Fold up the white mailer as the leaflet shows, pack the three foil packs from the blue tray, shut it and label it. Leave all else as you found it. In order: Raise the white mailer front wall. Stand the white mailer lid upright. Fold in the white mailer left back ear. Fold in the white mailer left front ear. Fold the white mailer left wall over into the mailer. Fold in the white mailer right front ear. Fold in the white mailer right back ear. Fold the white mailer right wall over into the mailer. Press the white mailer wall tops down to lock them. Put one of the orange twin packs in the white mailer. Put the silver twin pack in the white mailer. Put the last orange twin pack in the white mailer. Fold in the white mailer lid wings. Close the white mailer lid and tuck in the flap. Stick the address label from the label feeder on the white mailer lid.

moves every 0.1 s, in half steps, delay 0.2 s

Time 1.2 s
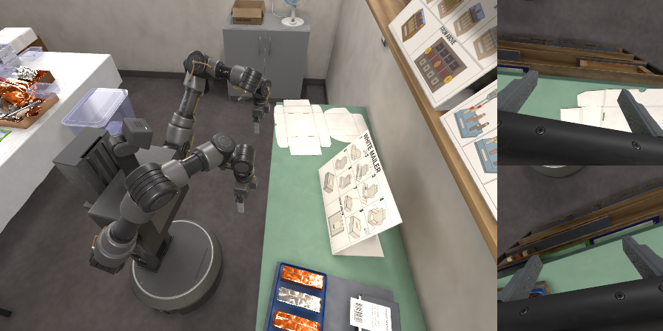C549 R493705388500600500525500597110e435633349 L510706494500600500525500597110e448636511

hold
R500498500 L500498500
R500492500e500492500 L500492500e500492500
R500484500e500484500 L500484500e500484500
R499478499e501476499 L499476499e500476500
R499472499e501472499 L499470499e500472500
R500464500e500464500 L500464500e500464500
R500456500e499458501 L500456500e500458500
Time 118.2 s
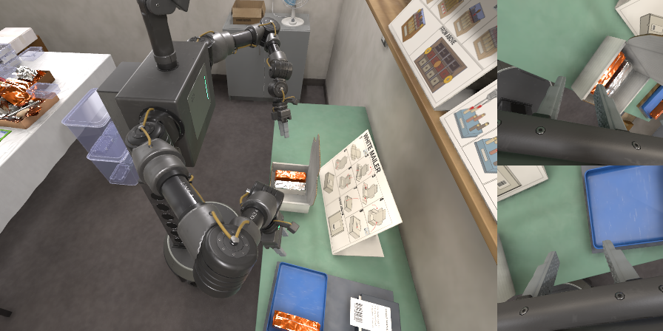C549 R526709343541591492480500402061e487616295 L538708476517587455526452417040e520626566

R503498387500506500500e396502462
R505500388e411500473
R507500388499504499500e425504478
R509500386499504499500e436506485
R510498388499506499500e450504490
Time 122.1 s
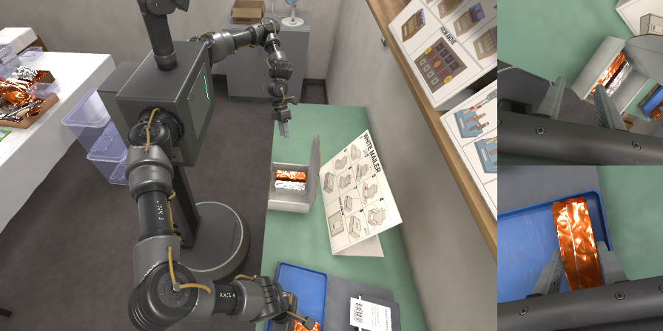C549 R532732287541591489473500404045e458628282 L538708476517587455526452417040e520626566

R507410549
R512424576
R517450594
R519472601500498500500e557486517
R512490606500496500500
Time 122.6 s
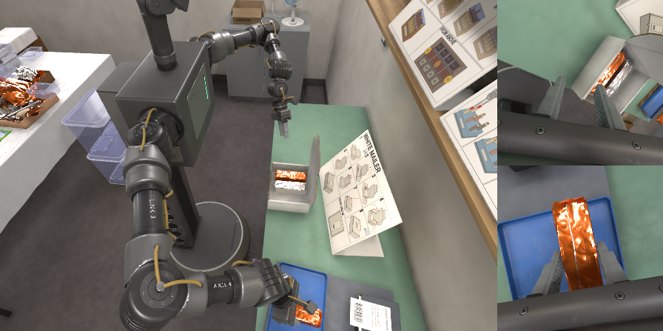C549 R533717296541591489473500404045e456623281 L538708476517587455526452417040e520626566

R504496606500496500500
R494500608500494500500
R491498608500494500500
R488498614500494500500e588496545
R487498612501496501500
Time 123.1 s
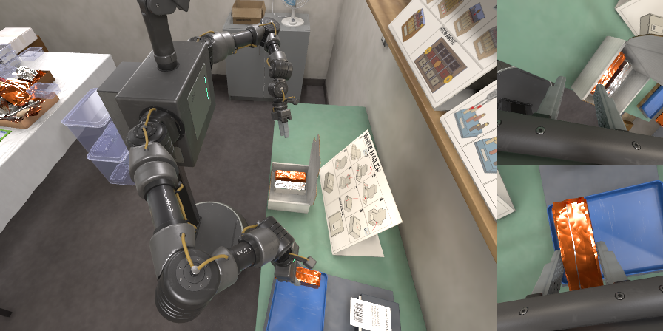C549 R535714322541590490476500403045e471622286 L538708476517587455526452417040e520626566

R487498612501494501500
R485498611500494500500
R487498612500494500500e609494600
R487500615500496500500
R493500612499496501500
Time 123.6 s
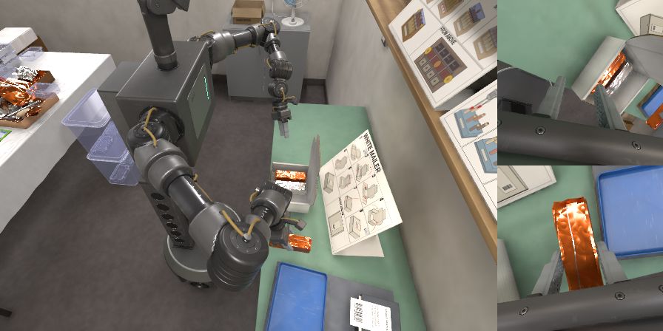C549 R532713350542590492481501402045e494622301 L538708476517587455526452417040e520626566

R497498613499496501500e594484643
R502500610500496500500e578470649
R509500609500496500500
R516504607
R523504608e534492623
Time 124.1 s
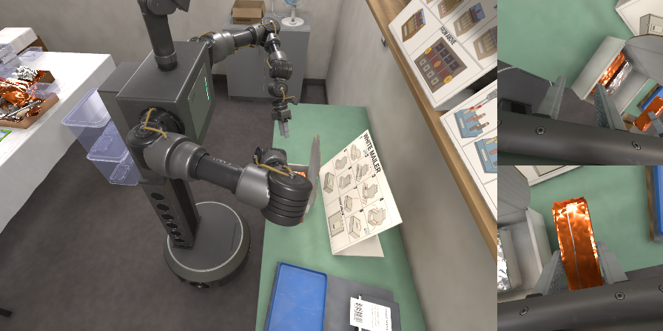C549 R531713378542591494485500401045e520618334 L539708476517587455526452417040e520626566

R529510605e524486622
R532510599e515492605
R520506564
R508500527
hold
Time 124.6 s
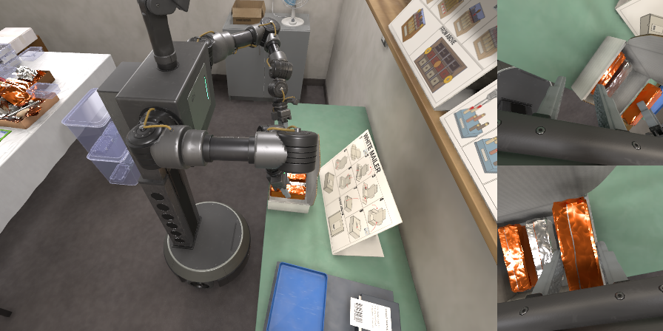C549 R537716405542591494485500401045e528616365 L538708476517587455526452417040e520627566

hold
hold
hold
hold
hold
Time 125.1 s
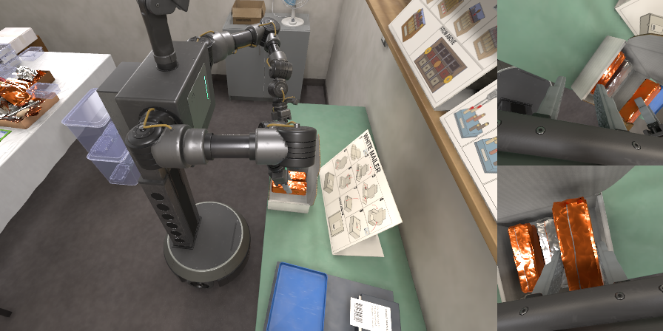C549 R538716408542591494486500401045e528616367 L538708476517588455526452417040e520626566

hold
R508538500
R514576499
R513590498
R507574498
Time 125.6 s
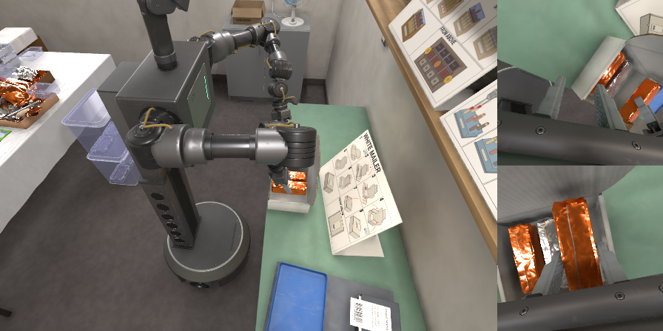C549 R539718408542591494486500401045e528618367 L538708476517587455526452417040e520626566

R503554503
R502536507501500499508e498526509
R500518506
hold
R499500501
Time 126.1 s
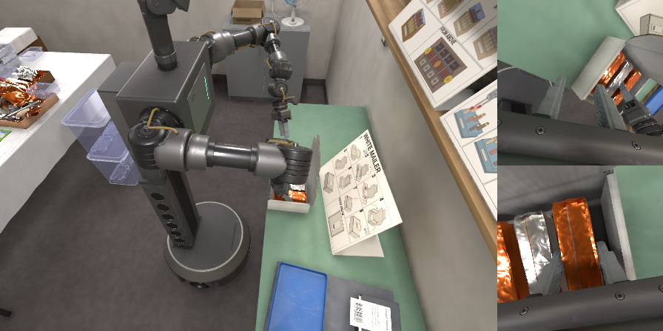C549 R541735409542591494485500401045e527633367 L538708476517587455526452417040e520626566

hold
hold
R497456500500498500500 L520480496491494513500
R492412500 L538458494481490526503
R478394491503500500500 L549444493475488534500
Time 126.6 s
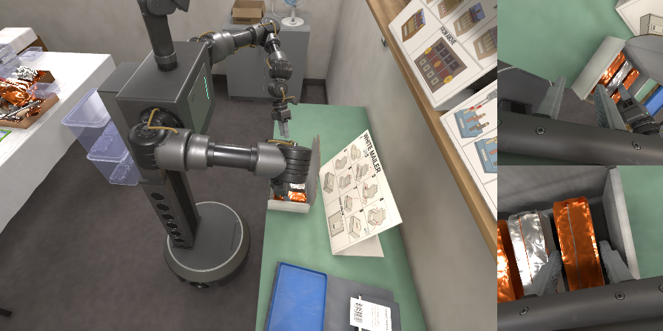C549 R541736409542591494485500401052e527633368 L538708476517587455526452417040e520626566

R463406475506504503495 L545448492475488534500
R462428444514510505500e491436421 L543450491475488534500
R471446416526516507489 L542452487475488534500
R477462398532520510500 L540456485475488534500
R483468400533524511500 L536460484475488534500
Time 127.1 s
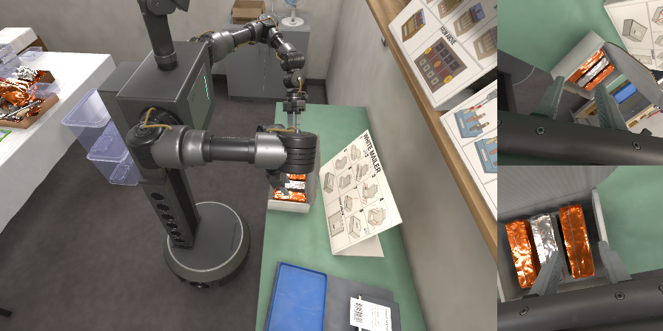C549 R536716406541591497485504401050e527616360 L548698474502581441545447428043e519623568

R491474424535528518500 L535462486475488534500
R499476453538534527505 L532464489475488534503e514508488
R514480470540540534500 L529468489475488534500
R527482473541542535509 L528470487475488534500
R538484473540542536500e448504442 L525474485476488532500
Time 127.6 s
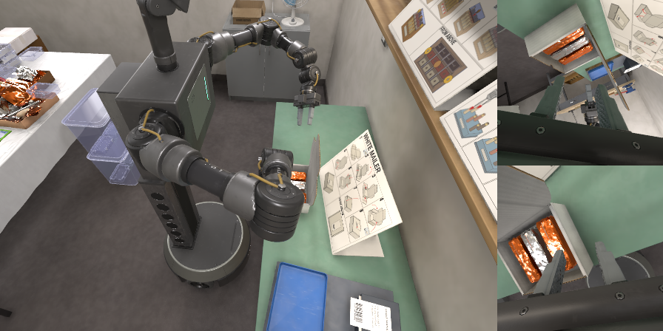C549 R531707384530594517460529413041e510614317 L558686471486562423570451448043e521625565

R543484471540540536504 L520476481476488532500
R547484475540540536500 L517476478475488534500
R550488478540542536503 L516480479475486534500
R553488481540542536500 L515482481473486532503
R552490482540542536504 L512486478473488532500
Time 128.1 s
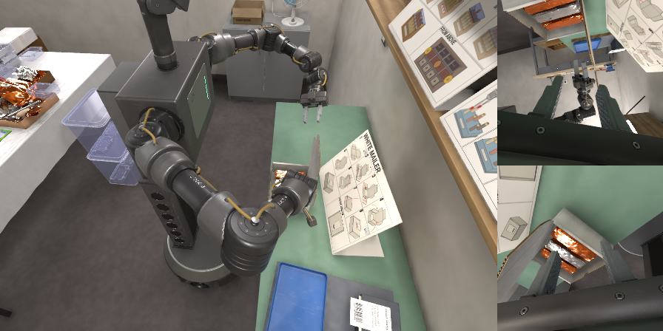C549 R540703377512590542423536446054e497616303 L564680466479540411587465465046e522631562

R546492485541542535500 L509488476475488534500
R541492488540542534504 L506490473475488534500
R531496490538542535500 L500494473475486534500
R524496497537540534500 L497496468476488532500
R515498525529528524500 L493498442484492521500
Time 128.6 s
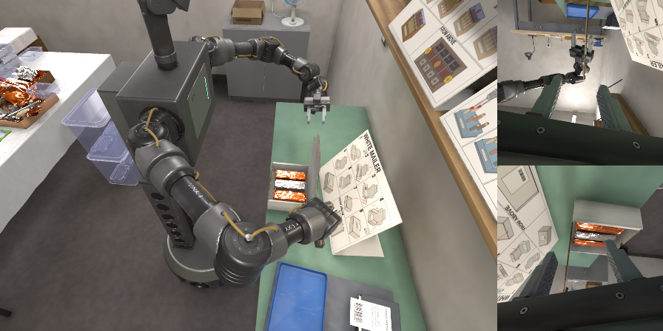C549 R553700373507573568402519489066e493625300 L567676461482513403597487480049e520645560

R511498556518516513494 L491498418
R511498575509506505500 L491498421
R511500575503504503478e528510526 L495498444
R507500563e525504523 L494500459
R503500544499500499460e519502518 L494500465500500500460
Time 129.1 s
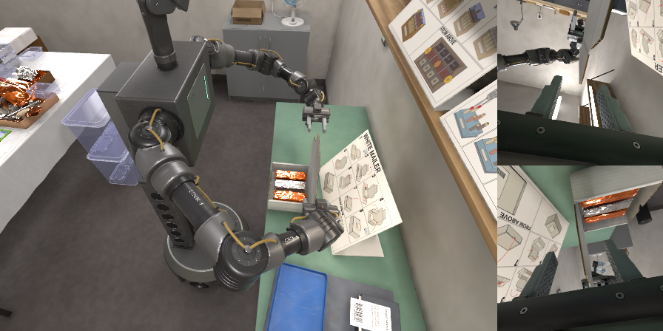C549 R557700381510559580401500513065e493635302 L565676446486500401599500486049e520657554

R501498520499500499460e510504509 L496498478500500500460
R500498506500500500460 L498498487500500500460
R499500499500500500460 L500500497500500500471
R499500501500500500469
R499500501
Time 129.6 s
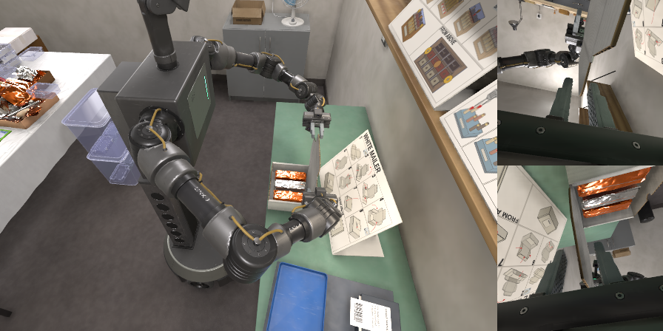C549 R558700391511559580401500513038e497636305 L564675438487500401599500487022e522659549

hold
hold
hold
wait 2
L489502503496498469500
L479504505493498439500
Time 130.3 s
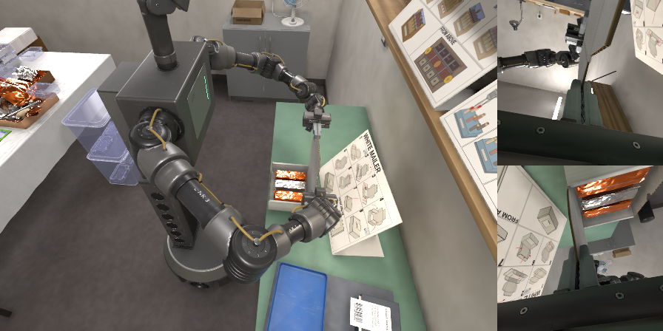C549 R558700391511559580401500514002e497636305 L564675438486500401599500486002e522659549

L473508505489498423500
L475512504491498421500
L478516504491500418500e498486514
L480518504491500418500
L483522504489498420500
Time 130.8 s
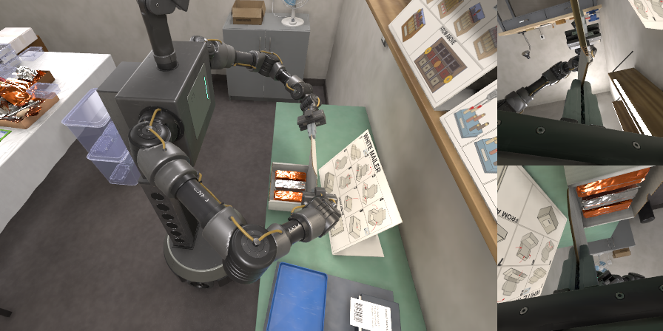C549 R558700391511559580401501514002e497636305 L559677439487500401585449489002e520658553

L485524502489498420500
L487526502489498420500
L492528503491498421500
L496528502489498420500
L500528500491498421500
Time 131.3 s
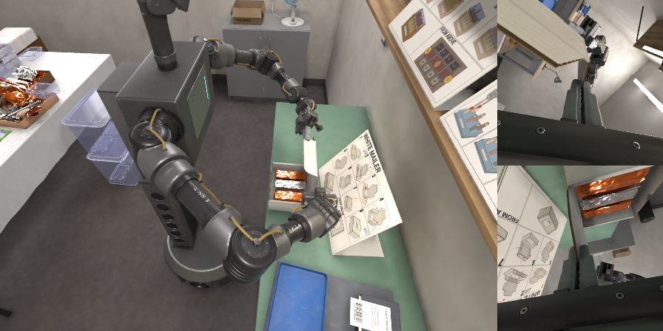C549 R558700391511559580401500514002e497636305 L554682440486500401533406496002e520656554

L503528500489498420500e511496488
L507528501489498420500
L511528499489498420500
L514526499489498420500
L518522498489498420500
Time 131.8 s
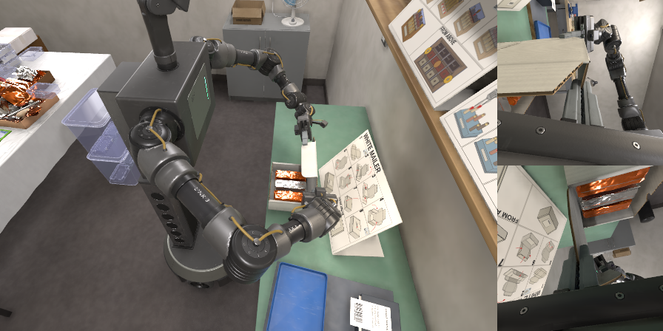C549 R558700391511559580401500514002e497636305 L554689440486500401467406505002e522656552

L518518498491498427500
L513510498492498452500
L503502500495498485500
L493492502500498524500
L486484501505498554500
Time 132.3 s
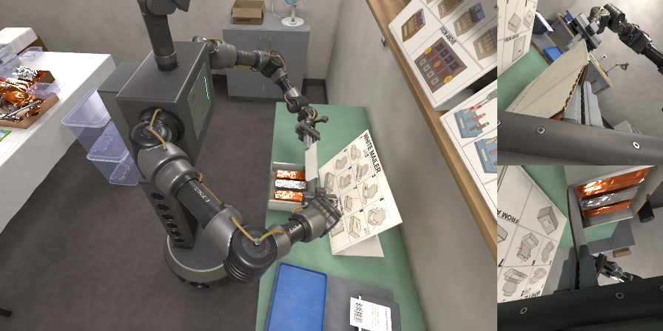C549 R558700391511559580401500514002e497636305 L558694439486501401423437510002e525656548

L485480502506498568500
L486478501506500571500
L490476502506500571500
L493474502506498571500
L496474502508498572500e492500512
